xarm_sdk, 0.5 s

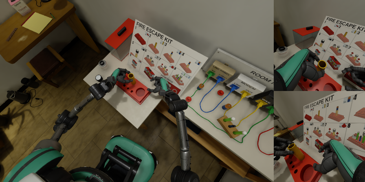R 639 -5 86, -11 78 -61, 99 14 0, 28, tips 15 17 124, 15 76 125, 6 44 75, -10 41 66, -21 39 60. L 624 117 121, 43 -58 -69, -80 -60 2, 15, tips 15 -26 124, 16 -67 125, 6 -45 63, -10 -42 56, -22 -41 51. Base. Camera 401 -132 754, 24 26 -94, 44 -89 -13
right.set_servo_cartesian([639.0, -4.6, 85.7, 179.9, -52.1, 97.9])
right.set_gripper_position(244)
right.move_thumb(14.9, 17.4, 124.1)
right.move_index(15.0, 76.2, 125.1)
right.move_middle(6.1, 43.7, 74.5)
right.move_ring(-9.7, 40.6, 66.3)
right.move_little(-21.5, 39.0, 59.9)
left.set_servo_cartesian([623.5, 116.7, 121.2, 178.6, -46.3, -51.9])
left.set_gripper_position(135)
left.move_thumb(15.1, -25.5, 124.2)
left.move_index(15.7, -66.8, 125.2)
left.move_middle(6.2, -44.7, 62.7)
left.move_ring(-9.9, -41.9, 56.0)
left.move_little(-21.8, -41.5, 50.8)
base.move(0.0, 0.0, 0.0)

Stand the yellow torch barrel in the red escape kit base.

right.set_servo_cartesian([639.0, -4.5, 85.6, 179.9, -52.1, 97.9])
right.set_gripper_position(242)
right.move_thumb(14.7, 17.7, 124.3)
right.move_index(14.5, 76.7, 125.2)
right.move_middle(6.1, 43.8, 74.6)
right.move_ring(-9.7, 40.9, 66.3)
right.move_little(-20.4, 39.1, 60.0)
left.set_servo_cartesian([623.1, 116.7, 101.4, 178.5, -46.3, -51.9])
left.set_gripper_position(17)
left.move_thumb(15.1, -24.5, 124.2)
left.move_index(16.2, -66.9, 125.2)
left.move_middle(6.3, -44.7, 62.7)
left.move_ring(-9.9, -41.1, 56.0)
left.move_little(-21.4, -41.5, 50.7)
base.move(0.0, -0.1, 0.0)
